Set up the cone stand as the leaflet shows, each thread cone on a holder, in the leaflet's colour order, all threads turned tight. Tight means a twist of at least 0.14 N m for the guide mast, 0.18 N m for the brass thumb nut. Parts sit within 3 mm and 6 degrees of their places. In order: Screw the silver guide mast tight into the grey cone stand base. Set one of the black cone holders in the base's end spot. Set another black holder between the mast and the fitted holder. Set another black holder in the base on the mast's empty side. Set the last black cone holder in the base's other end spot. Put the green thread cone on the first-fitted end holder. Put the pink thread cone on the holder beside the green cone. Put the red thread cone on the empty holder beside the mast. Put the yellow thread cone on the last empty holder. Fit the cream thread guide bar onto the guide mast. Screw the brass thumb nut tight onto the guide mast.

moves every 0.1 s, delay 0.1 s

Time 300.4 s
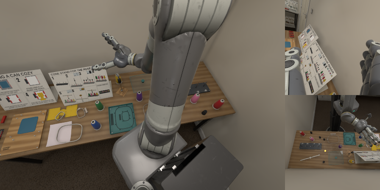C558 R444610389409512539533465588152t500408676i530590678m500590678r470590678e517519308 E464558

hold
Ri500503499r500503499
Ri500513494r500513494
Ri500520490r500520490
Ri500528482r500528482
Ri500522485r500522485
Ri500515489r500515489
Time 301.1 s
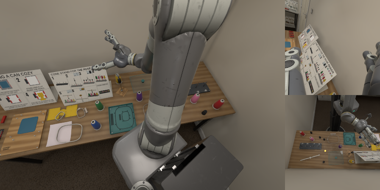C558 R444610389409512539533465588152t500407676i530620661m500590678r470620661e517519308 E464558

Ri500508494r500508494
hold
Rt500501500m500499500
R500502501499500498500t500509500m500491500
R501506503497500495500t500512500m500488500
R502511505495499491500t500511500m500489500
